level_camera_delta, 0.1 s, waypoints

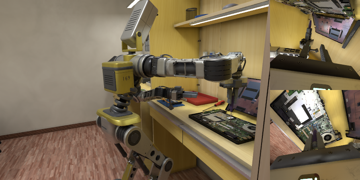R 468 270 839, 0 100 0, 100 0 3, 13. L 323 259 952, 90 0 -43, 43 0 90, 36. Base. Camera 399, -1 22 98, 100 5 0

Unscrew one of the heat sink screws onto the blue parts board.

R500505500500548500487 L500500500500501500500 B500500500
